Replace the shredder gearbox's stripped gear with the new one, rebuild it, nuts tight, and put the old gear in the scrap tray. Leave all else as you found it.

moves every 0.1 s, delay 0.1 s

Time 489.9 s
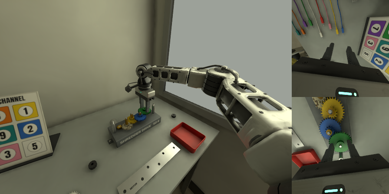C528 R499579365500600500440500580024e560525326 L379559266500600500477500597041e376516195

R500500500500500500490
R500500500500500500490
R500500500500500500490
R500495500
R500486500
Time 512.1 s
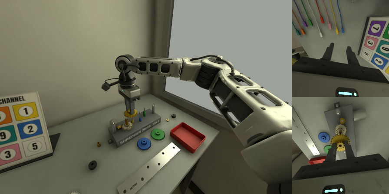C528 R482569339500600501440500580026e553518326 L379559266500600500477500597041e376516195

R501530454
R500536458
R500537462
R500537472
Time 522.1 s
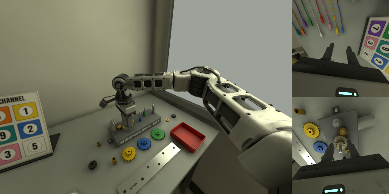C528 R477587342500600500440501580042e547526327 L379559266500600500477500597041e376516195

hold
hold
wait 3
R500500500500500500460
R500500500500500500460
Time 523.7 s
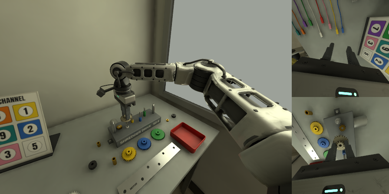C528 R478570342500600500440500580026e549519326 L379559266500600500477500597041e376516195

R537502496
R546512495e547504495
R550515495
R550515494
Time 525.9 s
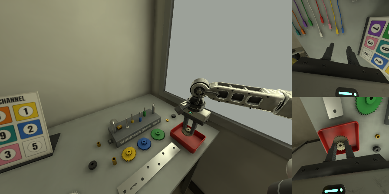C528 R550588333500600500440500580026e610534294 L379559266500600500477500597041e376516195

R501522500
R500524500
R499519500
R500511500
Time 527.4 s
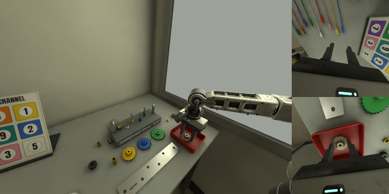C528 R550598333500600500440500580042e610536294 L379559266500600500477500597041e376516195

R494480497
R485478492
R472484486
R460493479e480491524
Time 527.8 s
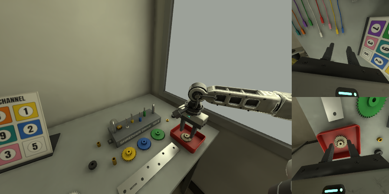C528 R546590331500600500440500580042e608534297 L379559266500600500477500597041e376516195

R453500475e474488530
R451502474
R451502473
R451502474
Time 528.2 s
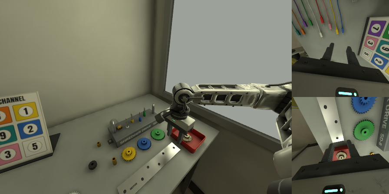C528 R525589320501600500440500580042e594529312 L379559266500600500477500597041e376516195

R451502474
R451501474e446491526
R451501474e441491521
R451501474e441496517
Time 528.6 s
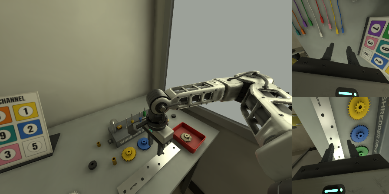C528 R504590309501600500440500580042e570526324 L379559266500600500477500597041e376516195

R451502474e439497511
R451502474
R451502474
R451501474
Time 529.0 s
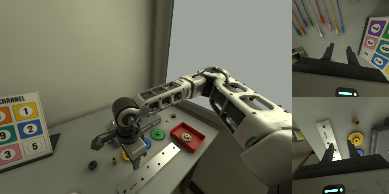C528 R482591298501600500440501580042e543525327 L379559266500600500477500597041e376516195

R451502474
R451502474
R451501474
R452501474
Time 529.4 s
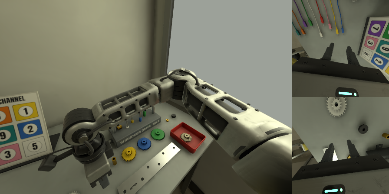C528 R460591287501600500440501580042e519527322 L379559266500600500477500597041e376516195

R459501478
R470501485
R482500492
R492500497
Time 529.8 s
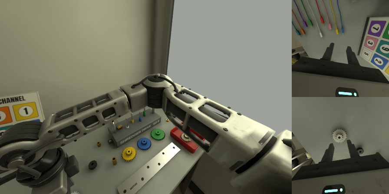C528 R444592278501600500440501580042e505528314 L379559266500600500477500597041e376516195

R498500499
hold
R500500500
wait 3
R501508499
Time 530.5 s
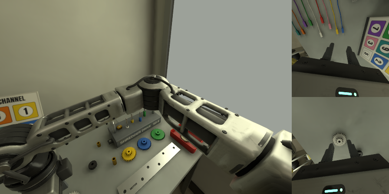C528 R443592278500600500440500580042e505528314 L379559266500600500477500597041e376516195

R502515498
R502517498
R501514499
R500509500
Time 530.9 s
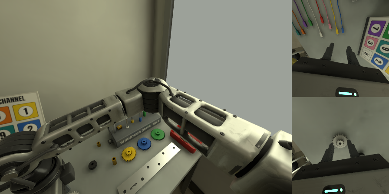C528 R444598277500600500440500580042e504531314 L379559266500600500477500597041e376516195

hold
hold
R500500500
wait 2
R500500500500500500460
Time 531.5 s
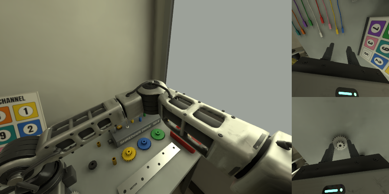C528 R443599277500600500440500580042e504532314 L379559266500600500477500597041e376516195

R500500500500500500460
R500500500500500500463
hold
R500495500
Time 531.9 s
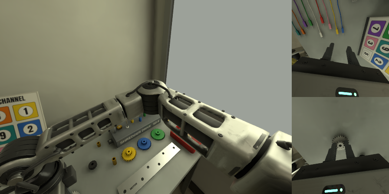C528 R443599277500600500440500580026e504532314 L379559266500600500477500597041e376516195

R500488500
R502478503
R505468509
R509467520
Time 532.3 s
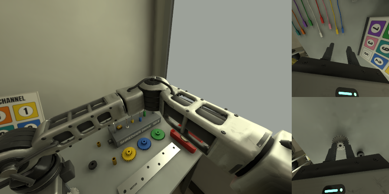C528 R445590279500600500440500580026e507527315 L379559266500600500477500597041e376516195

R516475533
R521481541
R522482544
R521482544e533490512
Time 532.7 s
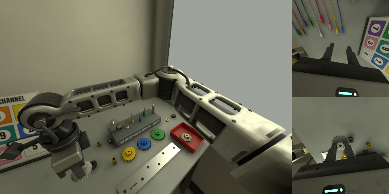C528 R453580295500600500440500580026e520523322 L379559266500600500477500597041e376516195

R521482544
R522483544
R521483544
R521484544
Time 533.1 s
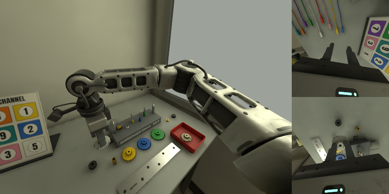C528 R462573315500600500440500580026e534520325 L379559266500600500477500597041e376516195

R522486545
R522492545
R522499545
R519504538
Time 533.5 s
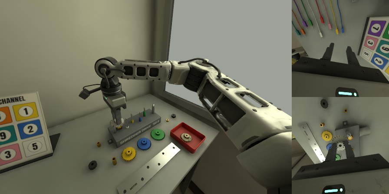C528 R472569334500600499440501580026e544521326 L379559266500600500477500597041e376516195

R513506527
R507505515
R503502507
hold
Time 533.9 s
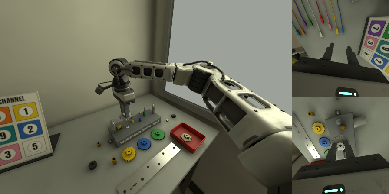C528 R476571342500600500440500580026e547522327 L379559266500600500477500597041e376516195

hold
R500500500
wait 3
R500505500500504500500
R500510500500508500500
R500515500
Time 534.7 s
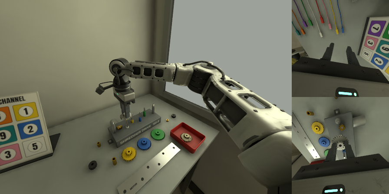C528 R477572342500600500443500582026e547523327 L379559266500600500477500597041e376516195

R500519500500502500500
R500525500
R500528500
R500523500
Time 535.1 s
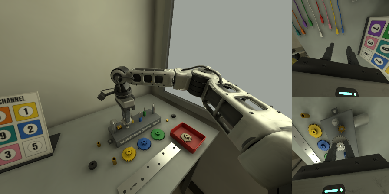C528 R477582342500600500446500584026e547528328 L379559266500600500477500597041e376516195

R500515500
R500507500
R500502500
hold
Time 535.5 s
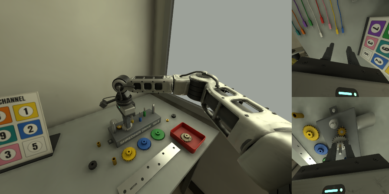C528 R477587342500600500446500584026e547530328 L379559266500600500477500597041e376516195

hold
R500500500500500500516
hold
hold
hold
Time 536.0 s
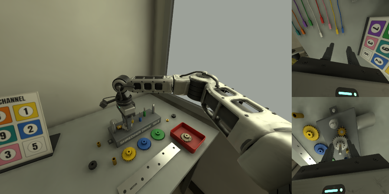C528 R477587342500600500446500584042e547530328 L379559266500600500477500597041e376516195

R500496500
R500489500
R500478500e498487499
R500466500e498482498
R499467494e500482497
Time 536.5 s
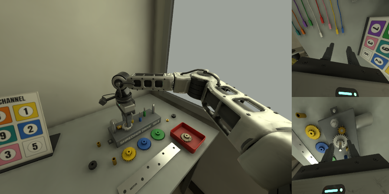C528 R477580342500600500446500584042e547525327 L379559266500600500477500597041e376516195

R497479484500499500500e499489498
R494494472500498500500e498495499
R492505461500497500500
R492514456500497500500
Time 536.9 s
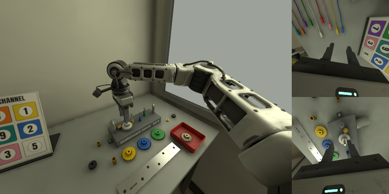C528 R475573334500600500445500583042e546522327 L379559266500600500477500597041e376516195

R492522456499497500500
R492526459499498500500
R493528461500498500500
R494523467500498500500
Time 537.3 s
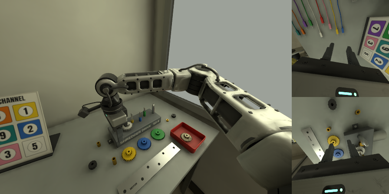C528 R471582315500600500442500581042e541525327 L379559266500600500477500597041e376516195

R496516477
R498510487500499500500
R499505494
R499501498
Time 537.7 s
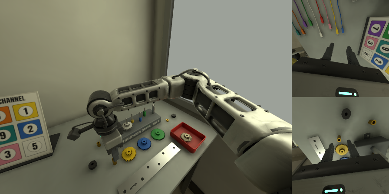C528 R469589306500600500440500580042e538528327 L379559266500600500477500597041e376516195

hold
R500500500
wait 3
R500510499500500500486
R500519499
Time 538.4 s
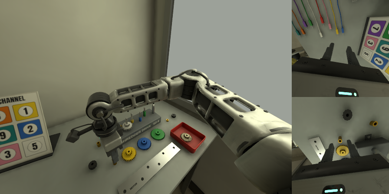C528 R469589306500600500440500580037e538529327 L379559266500600500477500597041e376516195

R500520499
R500517500
R500511500
hold
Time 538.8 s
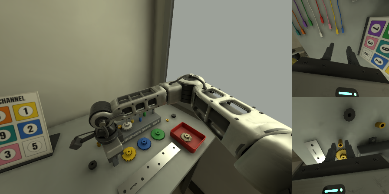C528 R469598305500600500440500580028e537532327 L379559266500600500477500597041e376516195

hold
hold
R500500500500500500472
hold
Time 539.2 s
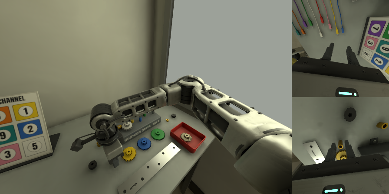C528 R469598305500600500440500580014e537532327 L379559266500600500477500597041e376516195

hold
hold
R500495500
R500487500
R500477504
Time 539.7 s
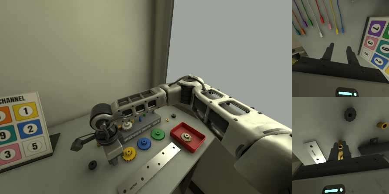C528 R469597305500600500440500580014e537531327 L379559266500600500477500597041e376516195

R502467511
R505464523
R508469535
R510474543
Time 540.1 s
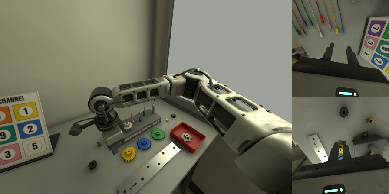C528 R471583313500600500440500580014e542525327 L379559266500600500477500597041e376516195

R511475546
R511477546
R510480546e507492499
R509486540e504493499
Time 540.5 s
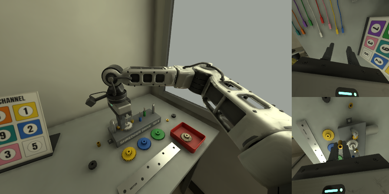C528 R476572332500600500440500580014e548522327 L379559266500600500477500597041e376515195

R507493529
R504499517
R502500508500500500500
R501500503
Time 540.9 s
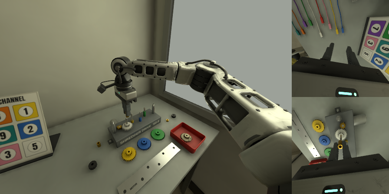C528 R478570343500600500440500580014e548521327 L379559266500600500477500597041e376516195

R500500501
hold
hold
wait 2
R496502497
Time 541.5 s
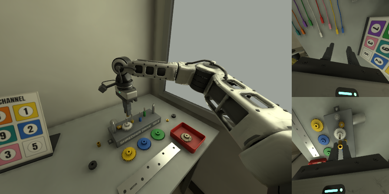C528 R479570344500600500440500580014e548522327 L379559266500600500477500597041e376516195

R494505495
R495508496
R498511498
R499518500
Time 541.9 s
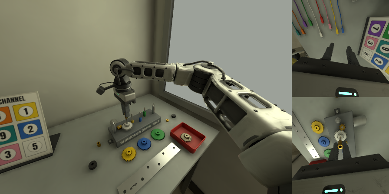C528 R477573342500600500440500580014e547523327 L379559266500600500477500597041e376516195

R500522500
R500519500
R500512500
R500506500
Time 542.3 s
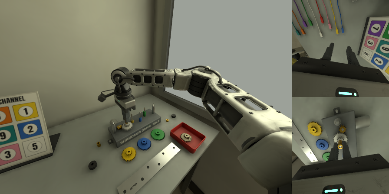C528 R477581342500600500440501580014e547527328 L379559266500600500477500597041e376516195

hold
hold
R500500500500500500528
hold
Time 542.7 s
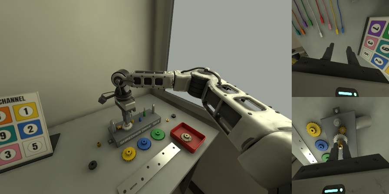C528 R477581342500600500440500580014e547527328 L379559266500600500477500597041e376516195

hold
hold
R500496500
R500490500
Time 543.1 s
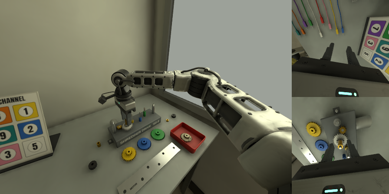C528 R477581342500600500440500580042e547527328 L379559266500600500477500597041e376516195

R501482497
R501476493
R503482483
R506497470
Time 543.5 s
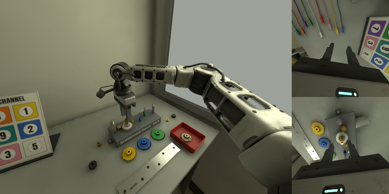C528 R477573339500600500440500580042e548523327 L379559266500600500477500597041e376516195

R508513462
R508524462e509507501
R507531465e505508501
R506533469
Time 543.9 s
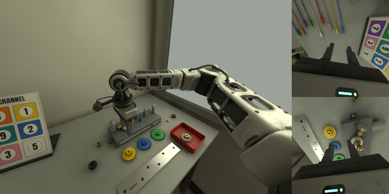C528 R480582323500600500440500580042e552525327 L379560266500600500477500597041e376516195

R505529475
R503521484
R502513491
R501506496
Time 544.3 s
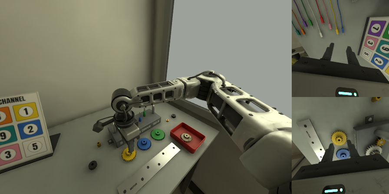C528 R482592315500600500440500580042e552530328 L379560266500600500477500597041e376516195

R500502498
hold
R500501500
hold
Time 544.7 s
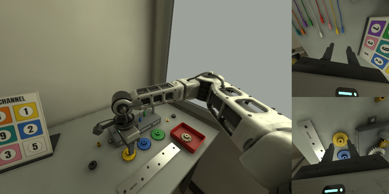C528 R482592314500600500440500580042e552530328 L379560266500600500477500597041e376516195

hold
hold
R500507500
R500514500
R500516500
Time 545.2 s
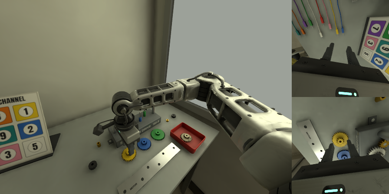C528 R482595314500600500440500580042e552532328 L379560266500600500477500597041e376516195

R500513500
R500509500
hold
hold
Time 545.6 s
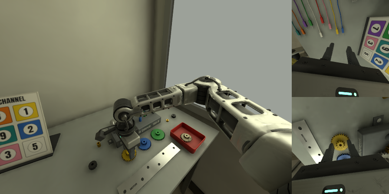C528 R482599314500600500440500580042e552534328 L379560266500600500477500597041e376516195

hold
R500500500500500500460
R500500500500500500460
R500500500500500500467
hold
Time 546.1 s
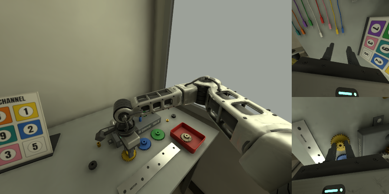C528 R482599314500600500440500580026e552534328 L379560266500600500477500597041e376516195

R500495500
R500487500
R500475503
R500463509
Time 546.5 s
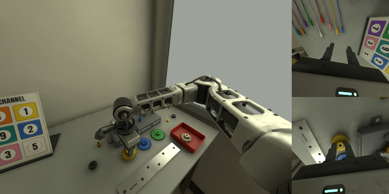C528 R482596314500600500440500580026e552531328 L379560266500600500477500597041e376516195

R500457519
R500459529
R499465537
R499471543
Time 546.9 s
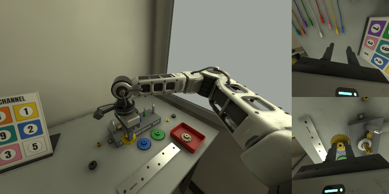C528 R482578324500600500440500580026e554524327 L379560266500600500477500597041e376516195

R499480546
R499491549e490496500
R499498543e490498500
R499501531
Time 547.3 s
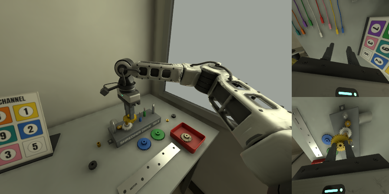C528 R482571344500600499440501580026e551522327 L379560266500600500477500597041e376516195

R500501518
R500500509
hold
R500500501
